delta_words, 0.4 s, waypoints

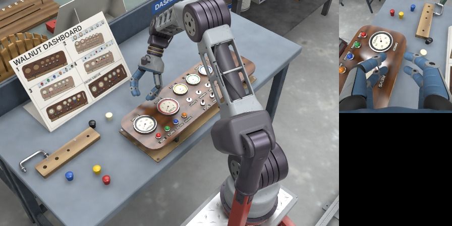R -100 1064 1051, -27 74 -61, -92 -1 40, 37, tips 18 -26 147, 18 26 147, -18 27 147, -18 -27 147. Base. Camera 1184, 0 74 67, 100 0 0

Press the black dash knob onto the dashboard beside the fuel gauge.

R left 114 down 23 near 17 tipaway 23 ccw 24 tipright 6 open 1t500500500i500500500m500500500r500500500 B500500500
